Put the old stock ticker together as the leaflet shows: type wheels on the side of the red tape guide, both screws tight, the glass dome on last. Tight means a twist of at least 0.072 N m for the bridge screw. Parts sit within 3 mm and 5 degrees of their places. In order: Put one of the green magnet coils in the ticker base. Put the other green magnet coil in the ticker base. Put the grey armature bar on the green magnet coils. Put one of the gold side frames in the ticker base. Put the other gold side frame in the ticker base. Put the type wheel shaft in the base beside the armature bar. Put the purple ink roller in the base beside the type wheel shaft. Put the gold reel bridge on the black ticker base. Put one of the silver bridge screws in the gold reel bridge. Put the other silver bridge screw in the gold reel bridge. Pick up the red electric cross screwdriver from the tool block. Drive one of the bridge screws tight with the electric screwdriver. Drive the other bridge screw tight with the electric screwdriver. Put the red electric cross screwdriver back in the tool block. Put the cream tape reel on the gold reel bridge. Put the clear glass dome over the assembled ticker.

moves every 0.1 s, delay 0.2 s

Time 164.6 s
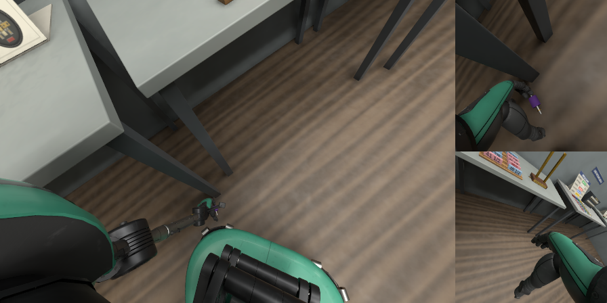C565 R600519245500600500502500600096t515488623i521606624m504606625r487607622l472604602e612541178 L431725265513593467534464413076t515499624i524408625m506408625r490460566l479461560e422590238 E524538

L500502498
L501501498t500497500m500502500
L501501496t500495500i500502500r500500499
L502501494499500499500t500491501i499504501m500504500r500500497l500500498
L503501493t500490501i499505501m500505500l501500497
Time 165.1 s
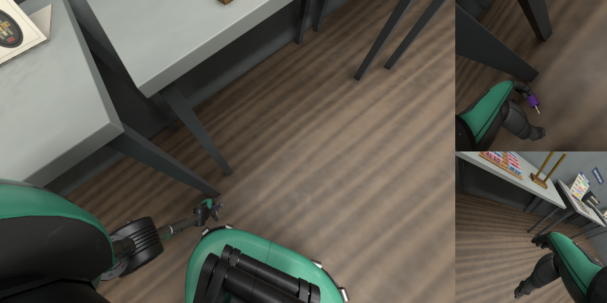C565 R600519245500600500502500600096t515488623i521606624m504606625r487607622l472604602e612541178 L432726264513594467534465413073t515497624i524408625m506409625r490460566l479461560e424591239 E524538

L503501494t500496500i499503500m501502500r500500497
L502501495499500500500t500496500i499502500m501502500r500500497l501500497
L502501495t500501500i500499500m501500500r500500497
L502501494t500498500i499501500m501501500r500500497l500500498
L503501492498501499500t500502500i499500500m501500500r500500497l500500498
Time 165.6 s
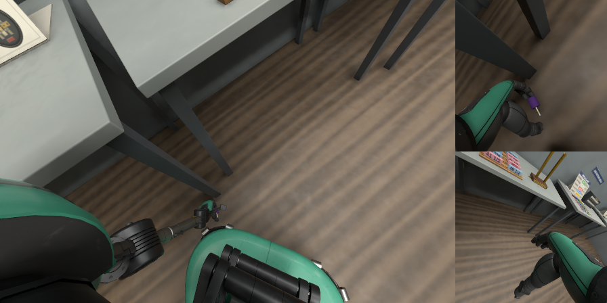C565 R600519245500600500502500600096t515488623i521606624m504606625r487607622l472604602e612541178 L433726262513593466534464413062t515488625i524412626m506412625r490460561l479461555e425591238 E524538

L502501493t500498500i499502500m501502500l500500498
L502502493t500502500i499500500m501500500r500499498l500499498
L503502493t500498500i499502500m501501500
L503502492498500499500t500502500i499500500m501500501r499499499l500499499
L503502494t500498500i499501500m501501500r499499499l500499499
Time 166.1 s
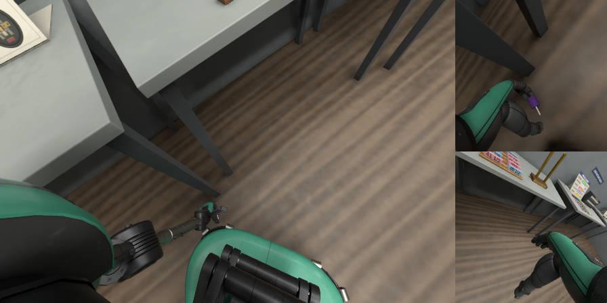C565 R600519245500600500502500600096t515488623i521606624m504606625r487607622l472604602e612541178 L433726259513593465533463413062t515488625i524412626m506412625r491459558l479460552e425591236 E524538

L502502494t500502500i499499500m501499501
L503503492t500498500i499501500m501501500r500499499l500499499
L503503491498500499500t500502500i499500500m501500501r500499499
L503503490497500499500t500498500i499502500m501502500r500498499
L503503491t500502500i499500500m501500501
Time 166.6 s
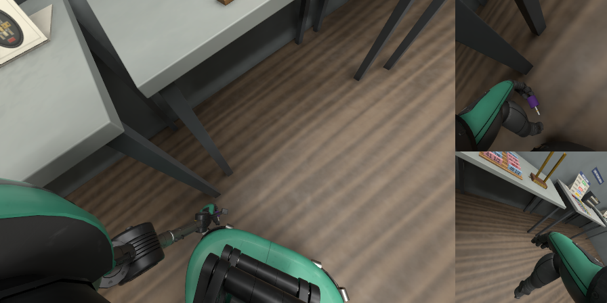C564 R600519245500600500502500600096t515488623i521606624m504606625r487607622l472604602e612541178 L434727257514593465533462413062t516488625i525412626m505411625r490458556l478458551e425591236 E524538

L504504490497500499500t500498500i499503501m501503501
L503503492t500498500m501502501
L503504492i499503500
L503504492
Lt500499500
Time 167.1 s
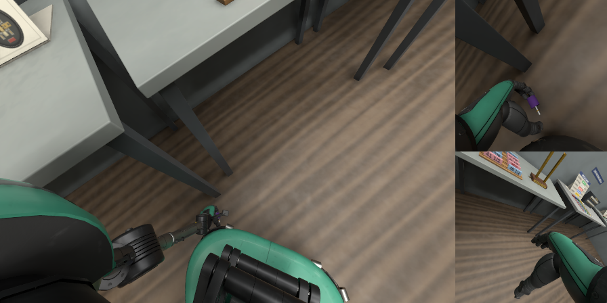C565 R600519245500600500502500600096t515488623i521606624m504606625r487607622l472604602e612541178 L435727255514592464533461414059t516487625i525413626m505413625r490457556l478458551e425591235 E524538

hold
hold
hold
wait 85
L500500498499501499500
L499498500500501499500t500502500i499501500r500502502l500501501
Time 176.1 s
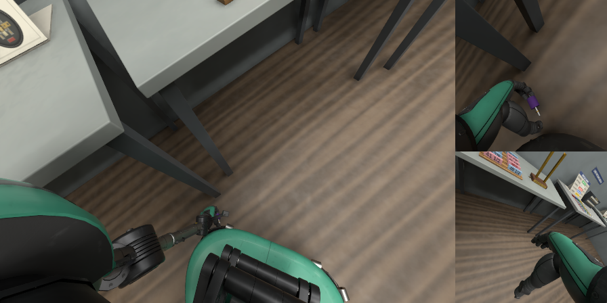C564 R600519245500600500502500600096t515488623i521606624m504606625r487607622l472604602e612541178 L435727255513592464533461414058t516486625i525413626m505413624r490457556l478458551e425591235 E524538

L498497502500501500500t499505500i499500500r500502504l501502505
L498496503t499507499m501500500r500502509
L499497501l501501507
L500498500t500501500r500501505
L499499501t500495500i499502500m501503500r500500501l500500502
